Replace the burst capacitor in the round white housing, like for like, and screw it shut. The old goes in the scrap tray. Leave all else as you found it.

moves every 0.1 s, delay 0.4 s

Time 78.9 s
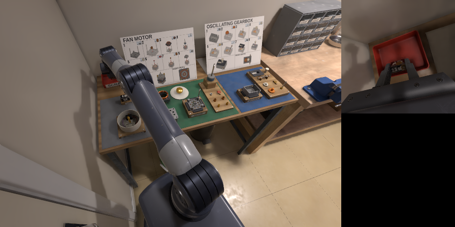C553 R405655438474588539594513532037e466584346

hold
hold
hold
hold
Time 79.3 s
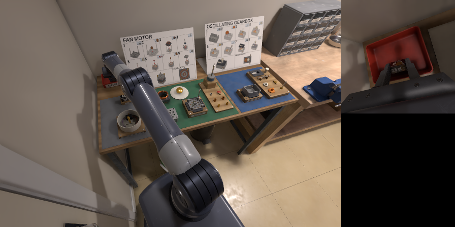C553 R405661439474588539594513532039e466589348

R501491496
R503482492
R506474488
R510473485
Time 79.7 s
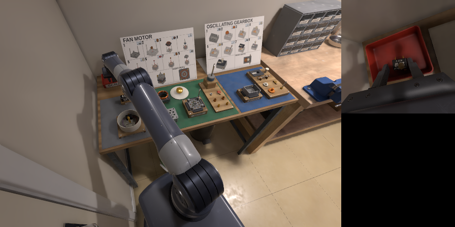C553 R405662439474588539594513532050e466589348

R520479478495500497500
R531488472490500493500
R538495469487500492500
R541498467487500492500
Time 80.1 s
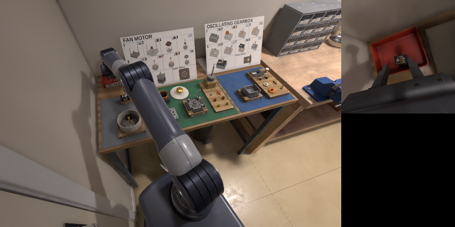C553 R406655436474588539594513532050e467581345

R542499466487500491500
R542499466487500491500
R539500468487500492500
R537499470488500492500
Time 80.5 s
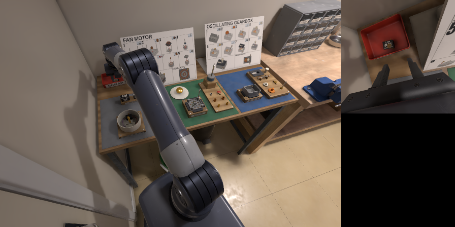C553 R420649424482595526595509531050e472568341

R529499477491500494500
R521500483493500495500
R512500491
hold
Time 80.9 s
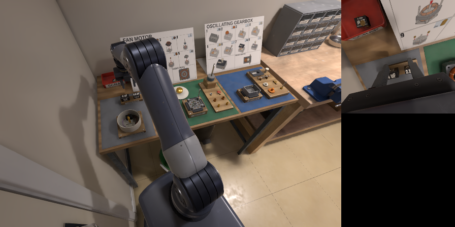C553 R437649410494599508595503530050e478559337

R501499499
R501499499
R501500499499500500497
R501508499
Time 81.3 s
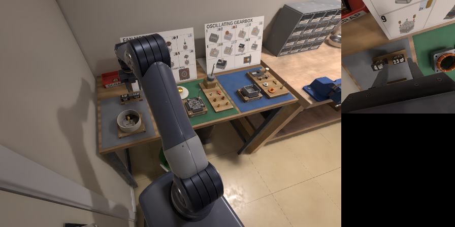C553 R444649404500600501595500530050e481556336

R501516500
R501518500
R500517500
R500515499
R501513499
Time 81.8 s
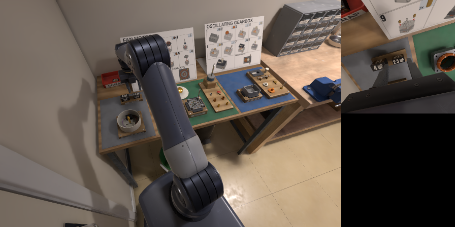C553 R444651404500600500595500530047e480557337

R501507499
hold
hold
R501499499501500500482
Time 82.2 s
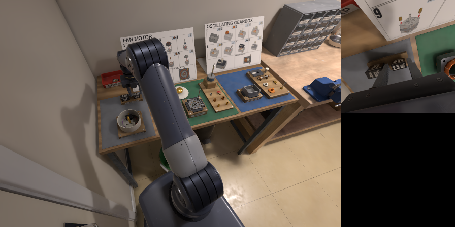C553 R444659404500600500595500530047e479560339

hold
hold
hold
hold
